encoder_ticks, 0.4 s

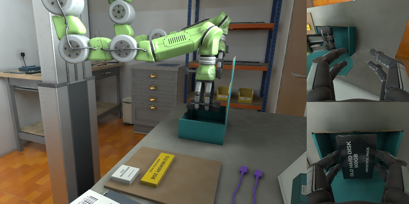R joints -22 11 68 27 49 -133 -19, 554 -4 959, 0 0 -100, -2 100 0, 79, tips 18 -49 147, 18 46 147, -18 46 147, -18 -49 146. L joints 12 8 85 19 87 -151 -29, 560 210 1047, 1 -37 -93, -2 93 -37, 55, tips 18 36 146, 18 -35 146, -18 -35 146, -18 35 146. Torso joints 740. Base. Camera 682 -833 1189, -37 89 -27, 92 38 1
1795,2175,2821,2351,2609,530,1826,79,18,-49,147,18,46,147,-18,46,147,-18,-49,146,2190,2136,3011,2268,3033,328,1714,55,18,36,146,18,-35,146,-18,-35,146,-18,35,146,740,0,0,2048

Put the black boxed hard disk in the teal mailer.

1799,2196,2729,2372,2554,615,1767,64,18,-38,146,17,29,145,-19,29,145,-19,-29,145,2190,2136,3011,2268,3033,328,1714,55,18,36,146,18,-36,146,-18,-36,146,-18,36,146,740,0,0,2048
